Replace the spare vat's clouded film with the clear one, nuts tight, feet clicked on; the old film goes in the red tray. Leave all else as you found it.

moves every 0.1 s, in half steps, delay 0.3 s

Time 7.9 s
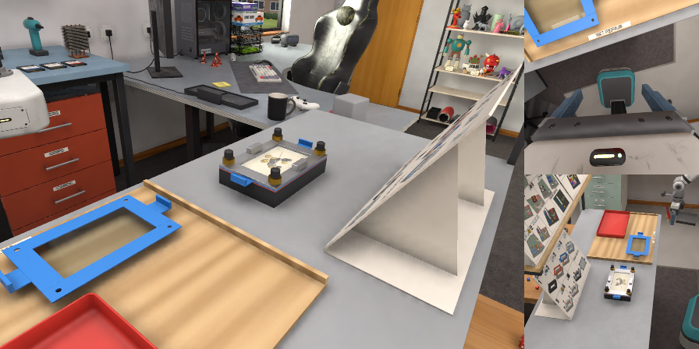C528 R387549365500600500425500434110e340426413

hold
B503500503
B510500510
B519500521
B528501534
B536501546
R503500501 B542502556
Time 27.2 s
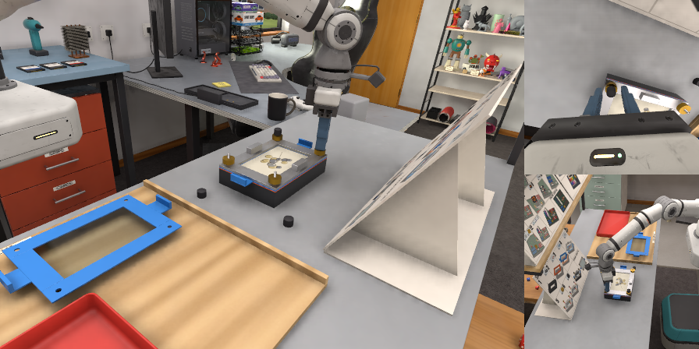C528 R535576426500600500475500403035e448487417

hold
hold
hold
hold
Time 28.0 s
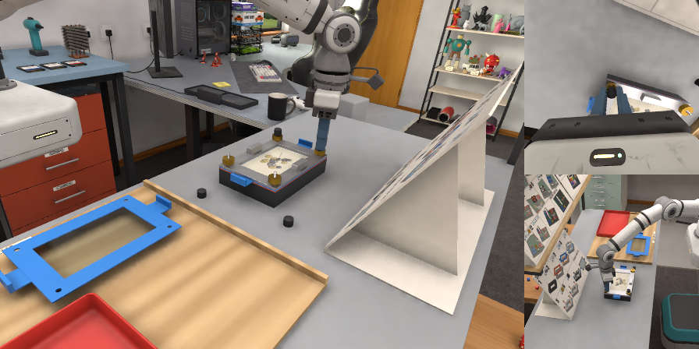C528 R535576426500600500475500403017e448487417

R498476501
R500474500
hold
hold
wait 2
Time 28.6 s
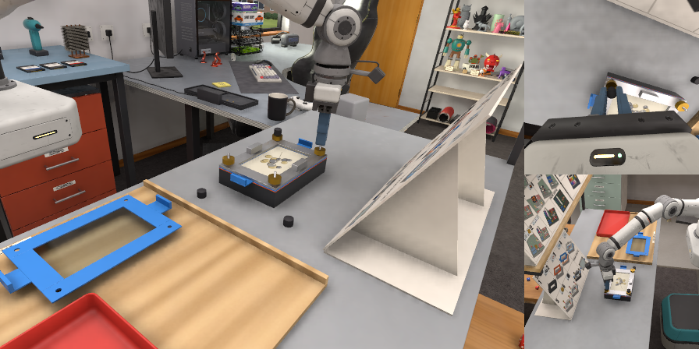C528 R535573426500600500475500403017e447485417

hold
R499486496
R501476489
R503478472
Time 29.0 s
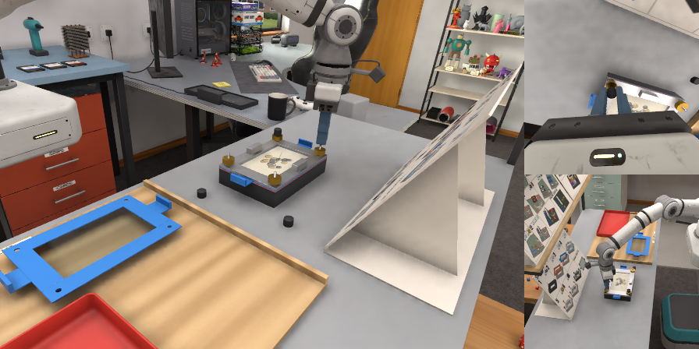C528 R535573426500600500475500403017e447485417

R507494451
R510500429
R511504418
R509516430
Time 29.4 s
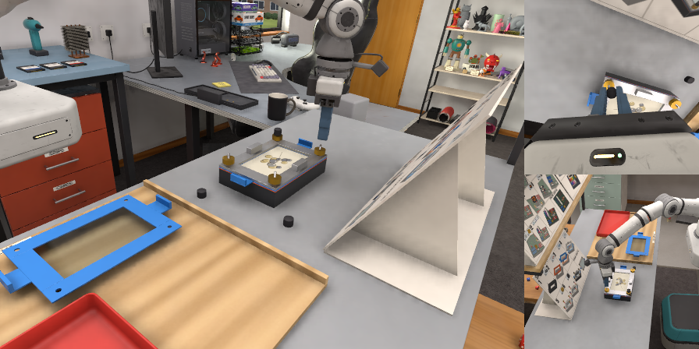C528 R536569422500600500475500403017e447484414

R505536452
R503560476
R501576491
R501572497
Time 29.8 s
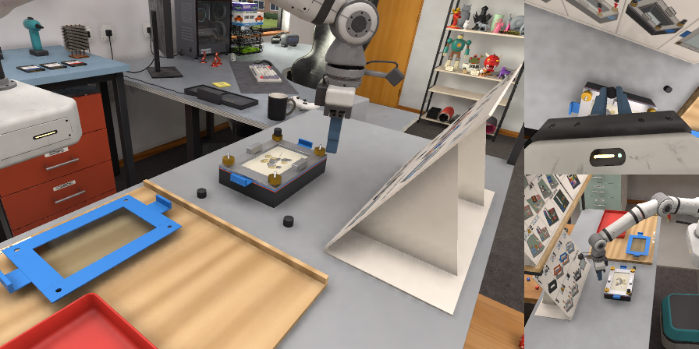C528 R538573406500600500475500403017e449488407

R500556500
R500538500
R500524500
R500512500
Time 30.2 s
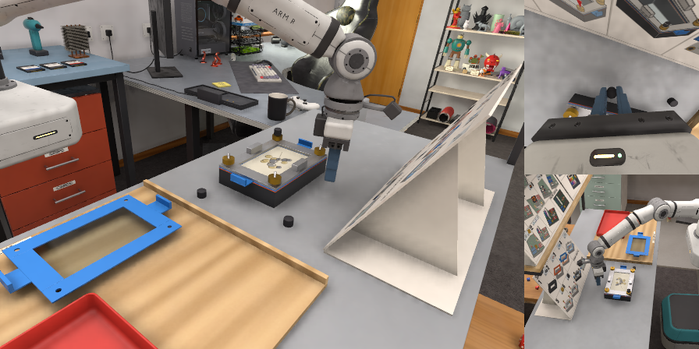C528 R538588405500600500475500403017e451495407

hold
hold
R500500500500500500518
hold
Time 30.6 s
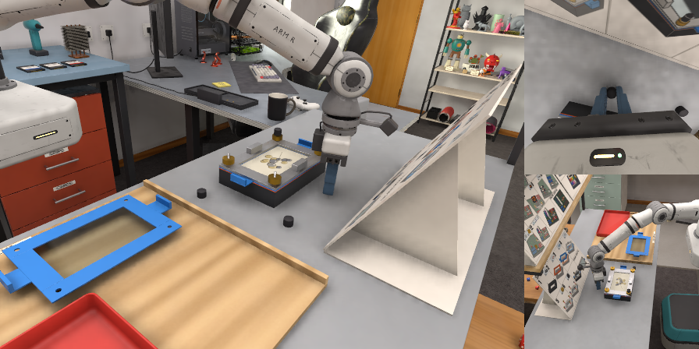C528 R538591405500600500475500403017e452497407

hold
hold
hold
hold
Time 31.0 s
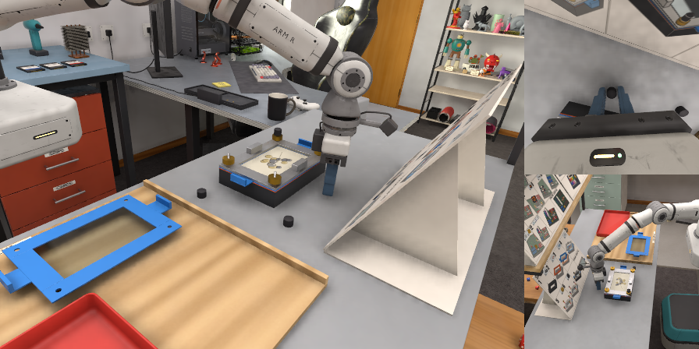C528 R538591405500600500475500403031e452497407

R498496501
R498478501
R500452500
R500426500
R499412503
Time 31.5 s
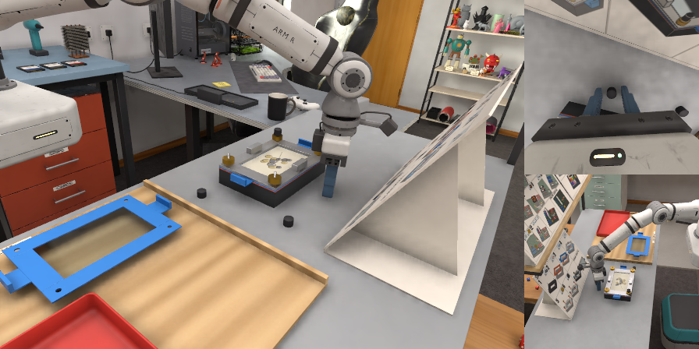C528 R538590405500600500475500403035e451496407

R492414513
R482430527
R466458549
R453480568
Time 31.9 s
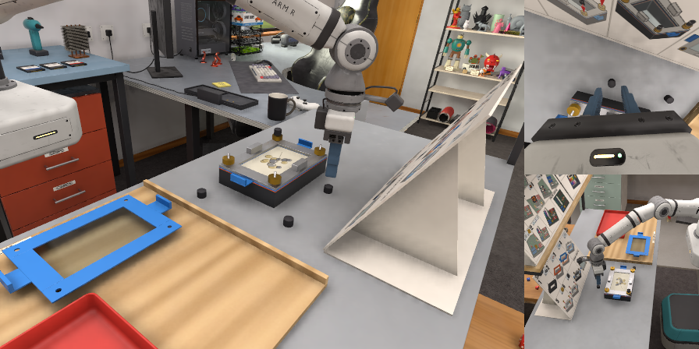C528 R538575405500600500475500403035e448487407

R445492581
R442496586
R441500585
R441500585
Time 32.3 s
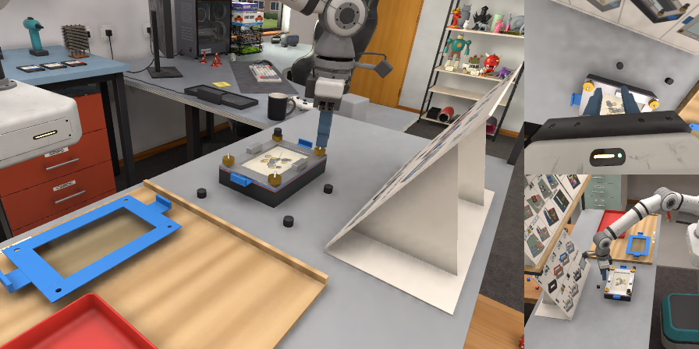C528 R530567417500600500475500403035e442474414

R447500576
R456500565
R470506544
R483512525
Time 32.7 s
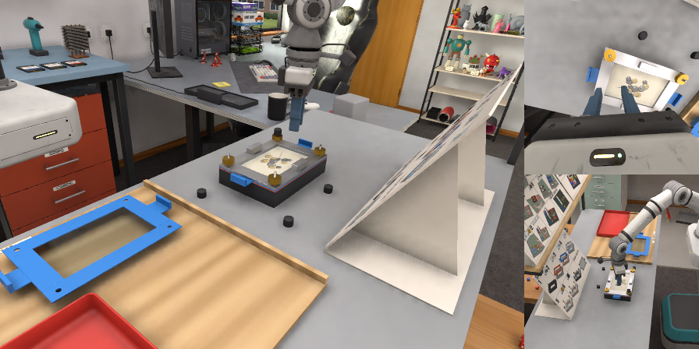C528 R518567435500600500475500403035e436465423

R492510509
R499504503
hold
hold
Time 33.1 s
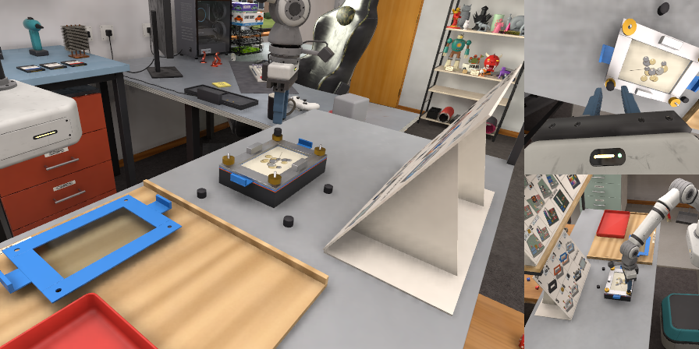C528 R512569443500600500475500403035e434463426

hold
R500518500
R500534500
R498538501
R501528502
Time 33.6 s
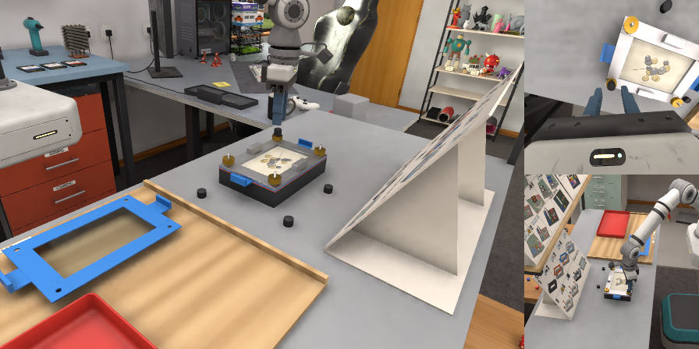C528 R512569443500600500475500403035e434464426

R498516501
hold
R500500500
hold
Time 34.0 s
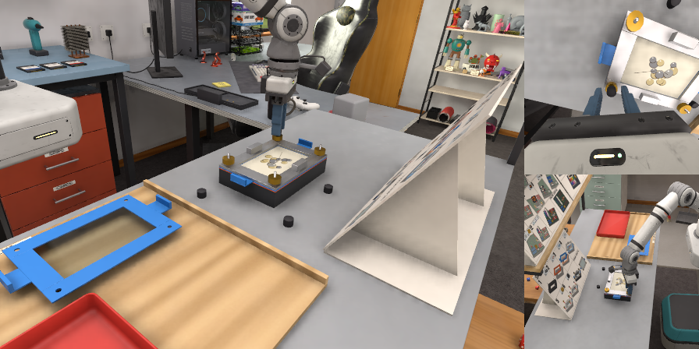C528 R512576444500600500475500403035e436467426

R500500500500500500474
hold
hold
hold
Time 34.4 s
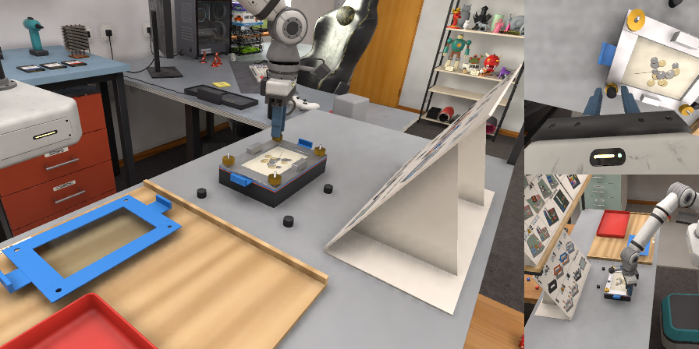C528 R512577444500600500475500403035e436467426

hold
hold
hold
hold
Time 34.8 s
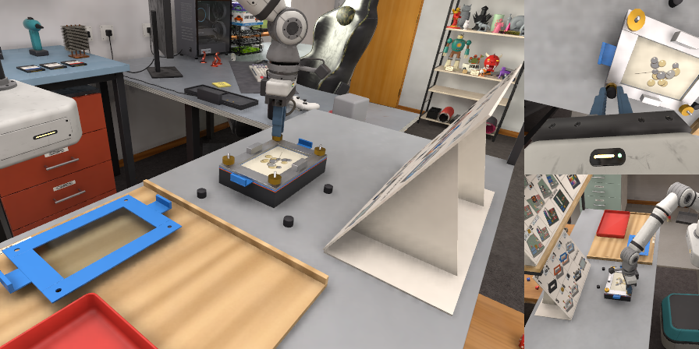C528 R512577443500600500475500403017e436467426

hold
hold
R500486500
R500474500
R500474500
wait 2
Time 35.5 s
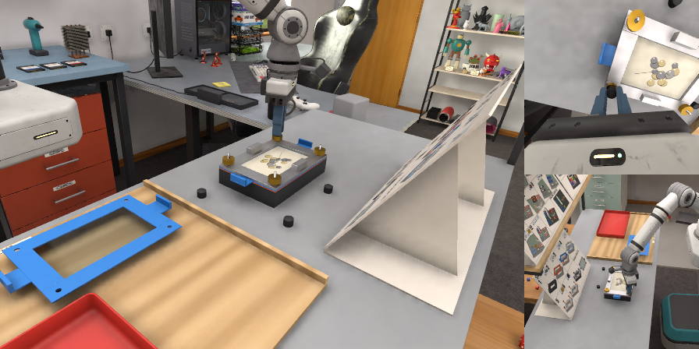C528 R512574443500600500475500403017e435466426

hold
R494492500500508500500
R485486499500520500500
R467488496500534500500
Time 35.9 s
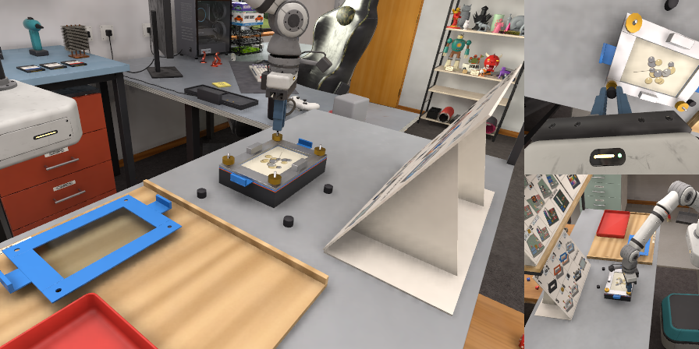C528 R512573443500600500474500403017e435465426

R447494492500546500500
R429498490500560500500
R420502488500568500500
R432516491500568500500
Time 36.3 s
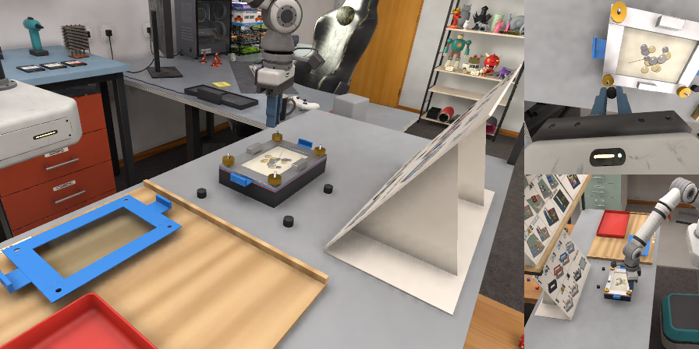C528 R504571442500600500448500414017e431460426

R451534493500566500500
R475556495501568502500
R491570499501566502500
R498568501500556500500
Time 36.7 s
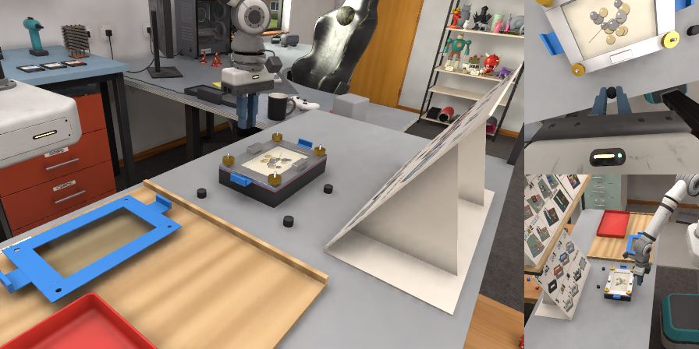C528 R492575441501600500417500444017e425453425

R500554500499542498500
R500536500500524500500
R500524500500508500500
R500512500
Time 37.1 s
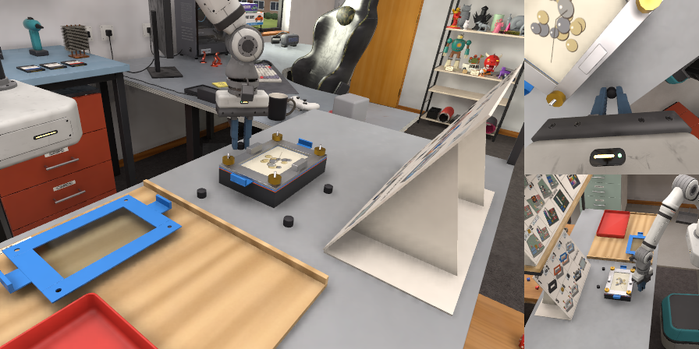C528 R491588441500600500402500482017e431460426

hold
hold
hold
R500500500500500500518
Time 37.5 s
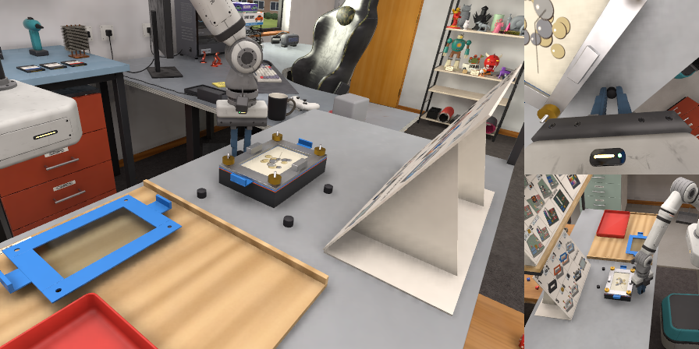C528 R491591441500600500401500486017e432462427

hold
hold
hold
hold
hold
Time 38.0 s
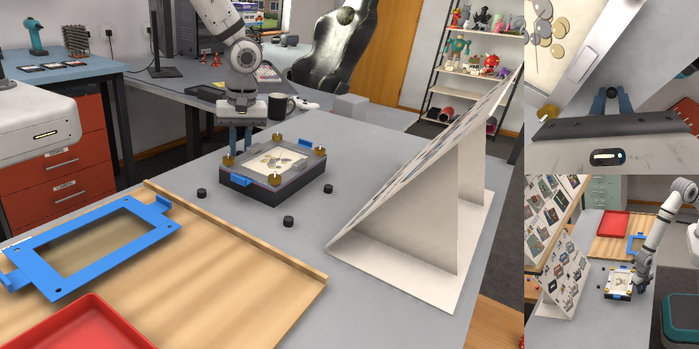C528 R491592441500600500401500486030e432462427

R500496500500502500500
R500480500500516500500
R500460500500532500500
R500436500500550500500
R504422499500564500503
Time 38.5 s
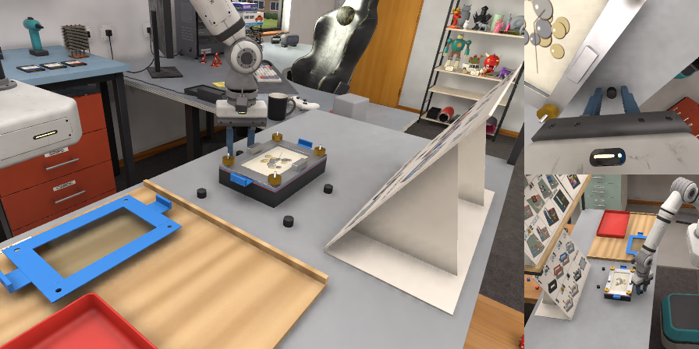C528 R491591441500600500401500488035e431461427

R517426501500570500500
R533442506500572500500
R556466509500574500500
R573484512500572500500
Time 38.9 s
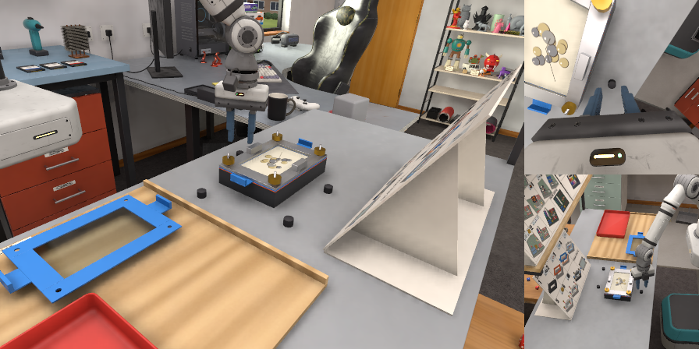C528 R492575441500600500406500533038e426454425

R575496511500564500500
R566502510500554500500
R544508507500536500500
R524514503500520500500
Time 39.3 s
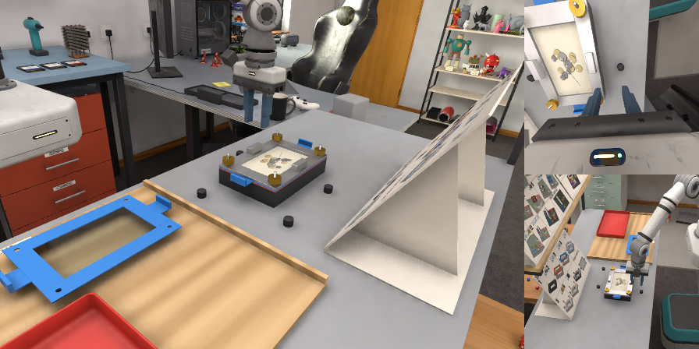C528 R504571442500600500430500572038e431459425

R509510501
hold
hold
hold
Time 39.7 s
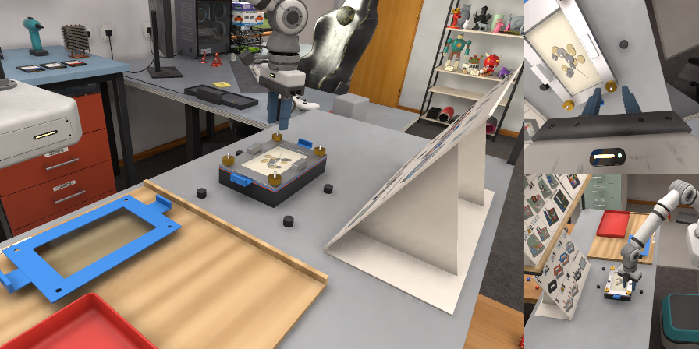C528 R512573443499600500449500586038e435465426

hold
R500516500
R500532500
R500538500
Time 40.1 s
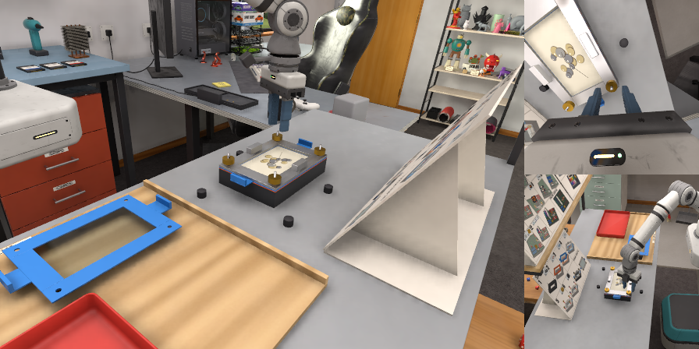C528 R512573443500600500449500586038e435465426

R499530498
R499516498
hold
hold
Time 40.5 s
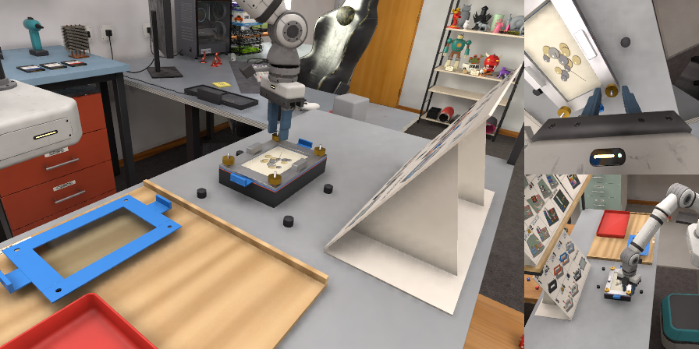C528 R512580443500600500449500586038e437469427

R500498500500500500476
hold
hold
R498500501
hold
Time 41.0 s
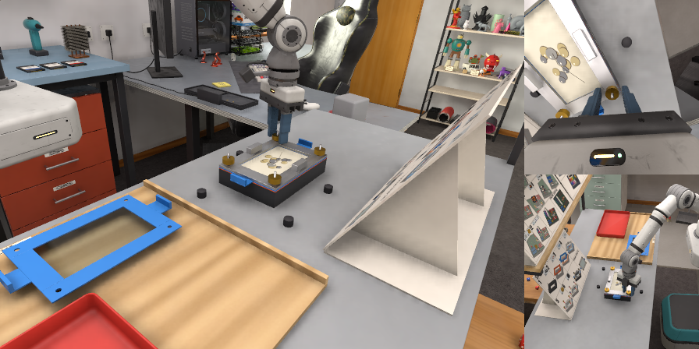C528 R512580443500600500449500586031e437469427

hold
hold
hold
R500500500500452500500
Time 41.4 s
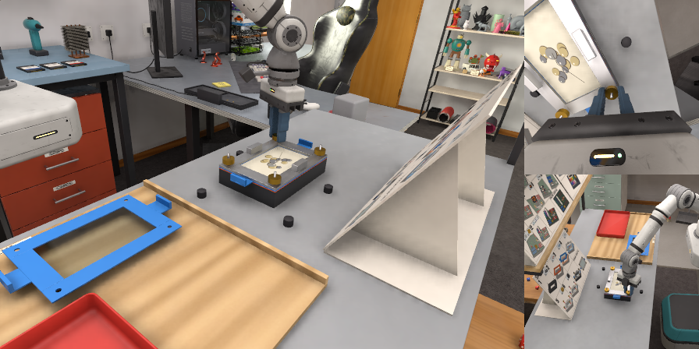C528 R512580443500600500449500586022e437469427

R500500500500402500500
R500500500500380500500
R500500500500378500500
R500500500500378500500
R500500500500380500500
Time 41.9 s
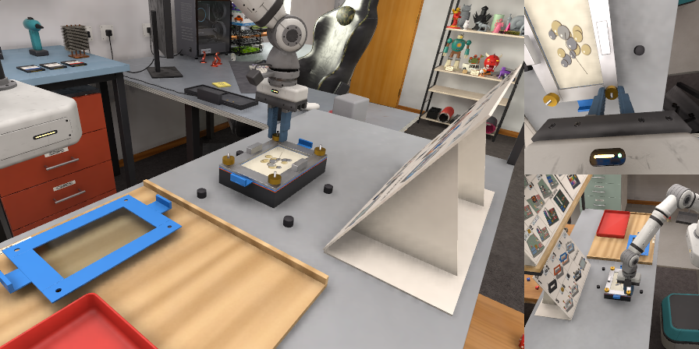C528 R512580443500600500411500545022e437469427

R500500500502380499500
R500500500502378499500
R500500500500378500500
R500500500500378500500
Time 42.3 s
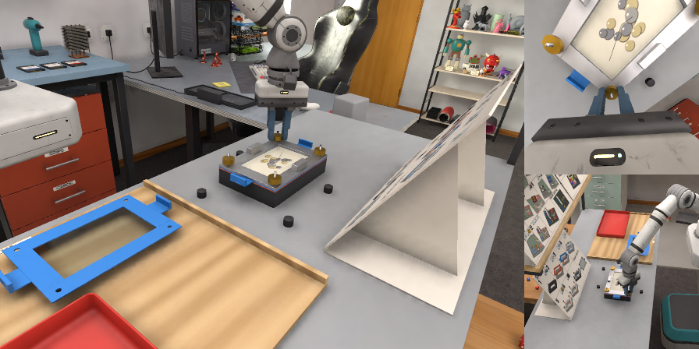C528 R512580443500600500409500460022e437469427

R500500500500378500500
R500500500500378500500
R500500500500380500500
R500500500500380500500
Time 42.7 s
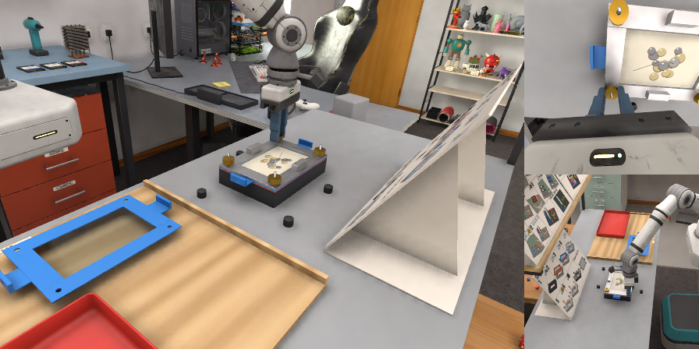C528 R512580443500600500485500401022e437469427

R500500500500378500500
R500500500500378500500
R500500500500378500500
R500500500500378500500
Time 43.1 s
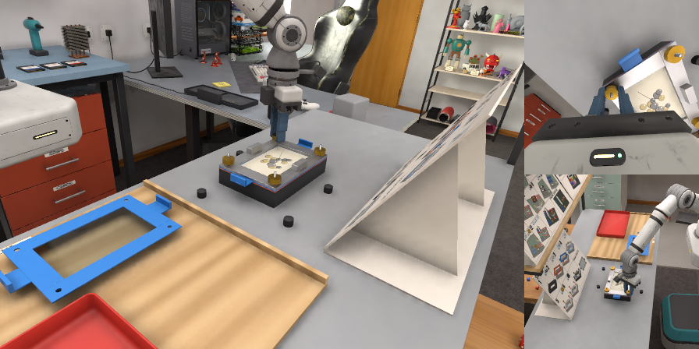C528 R512580443500600500558500419022e437469427

R500500500500380500500
R500500500500380500500
R500500500500378500500
R500500500500378500500
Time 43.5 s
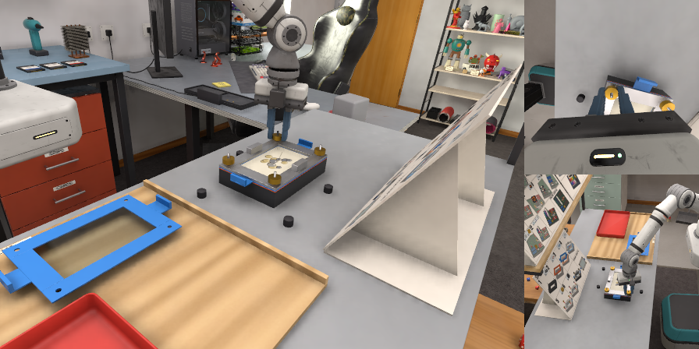C528 R512580443500600500600500494022e437469427

R500500500500378500500
R500500500500378500500
R500500500500380500500
R500500500500388500500
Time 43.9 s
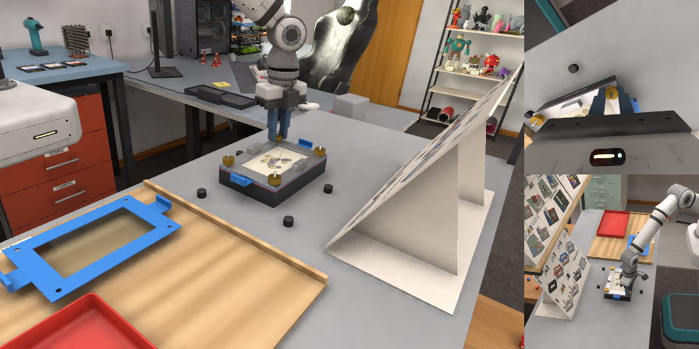C528 R512580443500600500559500581022e437469427

R500500500500428500500
R500500500500472500500
hold
hold
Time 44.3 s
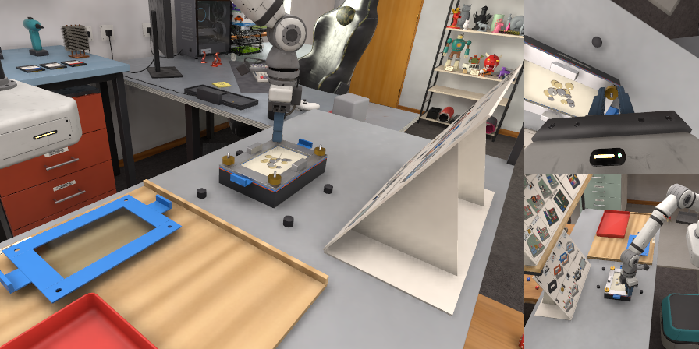C528 R512580443500600500500500600022e437469427

R500500500500500500510
hold
hold
hold
R500500500500508500500
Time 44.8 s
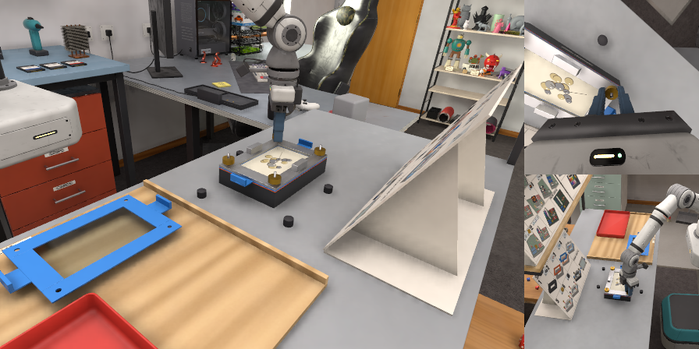C528 R512580443500600500497500600029e437469427

R500500500500548500500
R500500500500590500500
R498498501500612500500
R498498501500616500500
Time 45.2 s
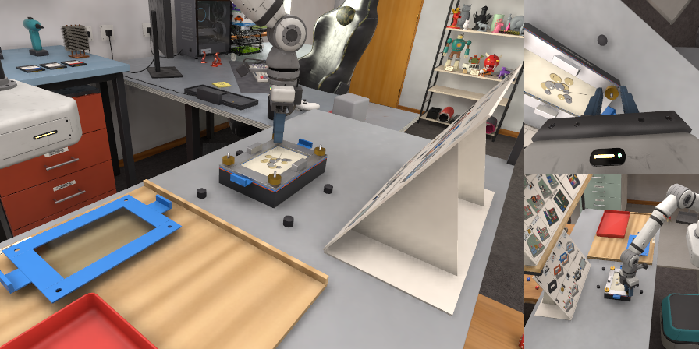C528 R512580443500600500503500600032e437469427

R500500500500618500500
R500500500500618500500
R500500500500616500500
R500498500500616500500
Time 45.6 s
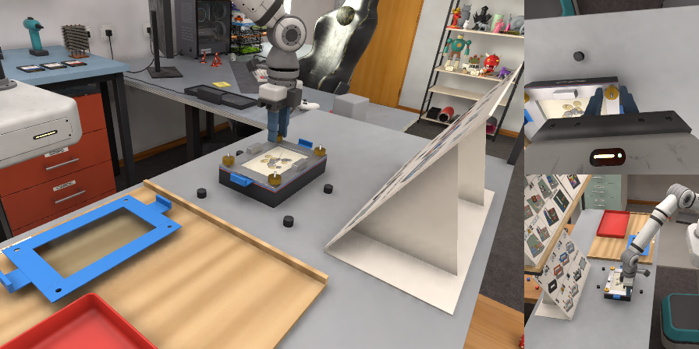C528 R512580443500600500574500567032e437469427

R500500500500618500500
R500500500500618500500
R498500501501616502500
R498498501501616502500
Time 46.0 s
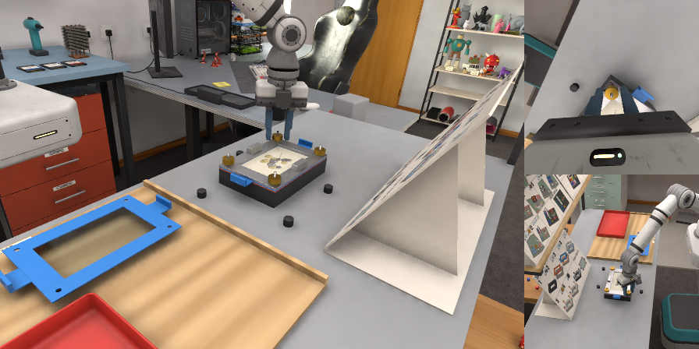C528 R512580443500600500597500476032e437469427

R499500498500616500500
R500500500500618500500
R500500500500618500500
R500500500500616500500
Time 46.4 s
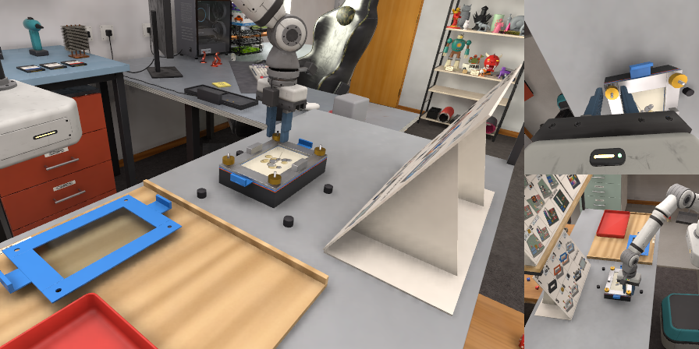C528 R512580443500600500555500417032e437469427

R500500500500616500500
R500498500500616500500
R500498500500618500500
R500500500500618500500
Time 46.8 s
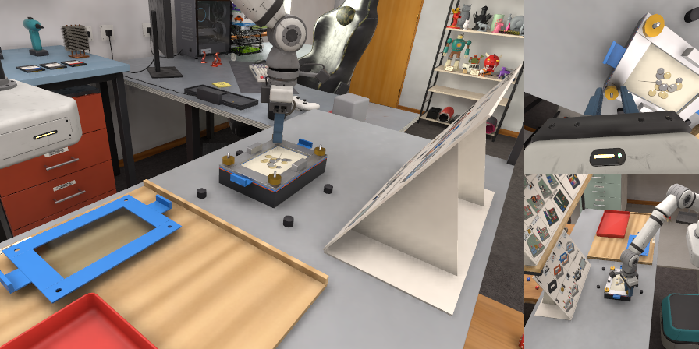C528 R512580443500600500473500404032e437469427

R500500500500616500500
R500500500500608500481
R500500500500570500500
hold
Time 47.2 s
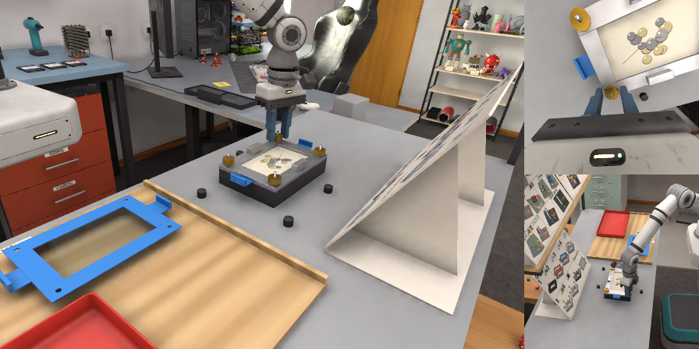C528 R512580443500600500406500467032e437469427

R498500501500504500500
hold
hold
R500498500500492500500
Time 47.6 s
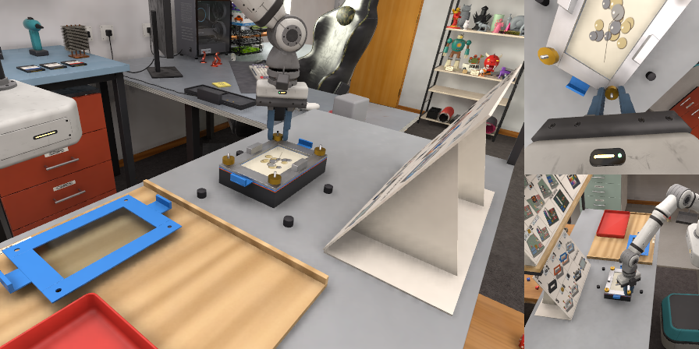C528 R512580443500600500400500498022e437469427

R500498500500452500500
R500498500500408500500
R500498500500388500500
R500498500500384500500
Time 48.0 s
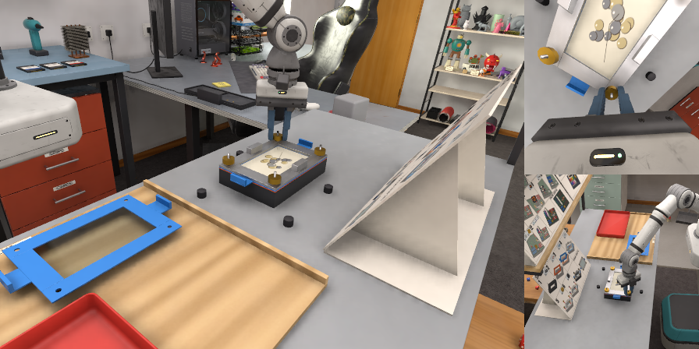C528 R512580443500600500400500492022e437469427

R500498500500384500500
R498498501500382500500
R498498501500382500500
R498498501500384500500
